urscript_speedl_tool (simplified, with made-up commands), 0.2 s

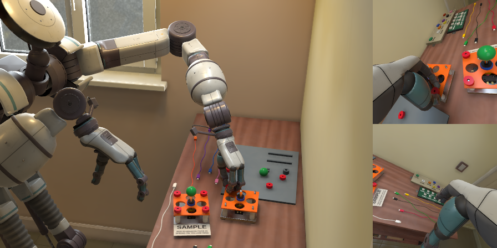R -170 741 1108, 0 100 0, 92 0 -40, 119, tips 21 -14 152, 30 130 154, 6 130 155. L 159 986 1482, 0 100 1, -54 -1 84, 14, tips 22 -41 153, 34 -75 154, 9 -74 154. Base. Camera 1059, 0 45 89, 100 -1 0

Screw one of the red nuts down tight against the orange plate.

right: speedl(in_tool([0.000, 0.000, 0.000, 0.00, 0.00, 0.00]), a=5)
right: rq_move(0)
right: set_thumb([0.000, 0.000, 0.000])
right: set_index([0.000, 0.000, 0.000])
right: set_middle([0.000, 0.000, 0.000])
left: speedl(in_tool([0.017, -0.002, -0.001, -0.08, 0.22, 1.12]), a=5)
left: rq_move(254)
left: set_thumb([0.001, -0.016, -0.004])
left: set_index([-0.003, 0.009, 0.001])
left: set_middle([0.001, 0.008, -0.003])
set_base([0.000, 0.000, 0.00])
